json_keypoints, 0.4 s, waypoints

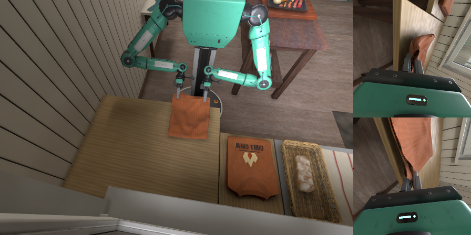R 365 -151 862, 84 2 -55, 55 0 84, 8. L 361 45 859, 84 1 -55, 55 0 84, 8. Base. Camera 1129 -15 1871, -50 -10 -86, -17 98 -1
{"right": {"points": [264.6, -152.8, 927.7, 357.6, -150.9, 850.5, 372.6, -150.8, 873.6]}, "left": {"points": [261.1, 43.9, 924.9, 369.1, 44.8, 870.9, 353.8, 44.9, 847.5]}, "base": [0.0, 0.0, 0.000]}

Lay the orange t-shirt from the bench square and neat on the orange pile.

{"right": {"points": [364.1, -152.1, 1099.8, 419.5, -151.2, 992.7, 440.0, -150.9, 1006.1]}, "left": {"points": [360.4, 43.8, 1097.5, 437.3, 45.2, 1004.6, 417.0, 45.0, 991.0]}, "base": [0.0, -0.1, 0.000]}
